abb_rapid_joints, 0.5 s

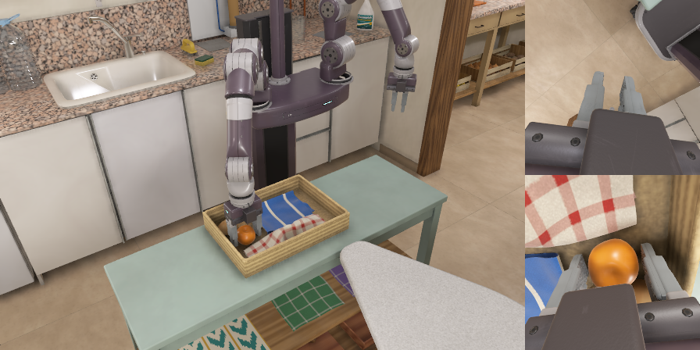R joints 36 48 26 69 0 38 -35, 445 -463 27, 0 1 -100, -1 -100 -1, 66. L joints 19 -7 39 118 0 31 -70, 304 274 163, -1 0 -100, -77 -64 1, 22. Torso joints 756. Base. Camera 1290 -893 844, -72 43 -55, 53 84 -5
T_ROB_R: MoveAbsJ [35.6,48.3,25.6,68.7,0.3,37.6,-35.5], vmax, fine, tool0;
T_ROB_R: g_MoveTo 66.2;
T_ROB_L: MoveAbsJ [19.4,-7.2,39.1,117.9,-0.4,30.9,-69.6], vmax, fine, tool0;
T_ROB_L: g_MoveTo 22.4;
Set_torso [755.8];
Set_base [0.0,0.0,0.0];

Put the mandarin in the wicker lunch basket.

T_ROB_R: MoveAbsJ [35.8,42.4,25.4,72.3,0.3,40.1,-35.7], vmax, fine, tool0;
T_ROB_L: MoveAbsJ [19.4,-7.3,39.1,117.9,-0.3,30.9,-69.6], vmax, fine, tool0;
Set_base [0.0,0.1,0.0];
